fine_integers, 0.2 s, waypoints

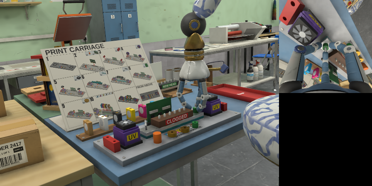R 396 89 40, 0 0 -100, -31 95 0, 23, tips 0 -20 146, 17 10 146, -17 10 146. Base. Camera -181 703 304, 80 -55 -24, -59 -81 -8
39640,8902,3984,-4964,30989,-23,2345,0,-1990,14641,1689,987,14612,-1727,951,14593,0,0,0

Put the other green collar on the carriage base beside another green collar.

39617,8897,3827,-4965,30986,-26,2324,0,-1997,14643,1673,991,14616,-1720,938,14597,-11,6,0
